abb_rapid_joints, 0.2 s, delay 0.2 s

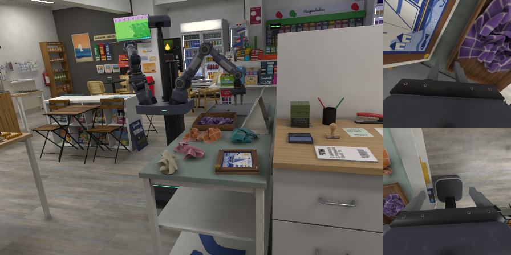R joints -47 35 -18 83 -7 74 34, 443 5 307, 0 0 -100, 0 -100 0, 110. L joints 78 21 -13 91 6 48 -68, 73 655 132, 0 0 -100, 43 -90 0, 35. Torso joints 558. Base. Camera 2133 956 576, -91 -31 -28, -30 95 -8
T_ROB_R: MoveAbsJ [-46.5,35.4,-17.8,82.7,-7.2,73.9,33.6], vmax, fine, tool0;
T_ROB_R: g_MoveTo 110.0;
T_ROB_L: MoveAbsJ [78.4,20.9,-12.8,91.4,6.2,48.2,-67.8], vmax, fine, tool0;
T_ROB_L: g_MoveTo 34.8;
Set_torso [557.5];
Set_base [0.0,0.0,0.0];

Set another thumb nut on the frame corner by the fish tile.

Set_base [-89.9,-0.8,0.1];
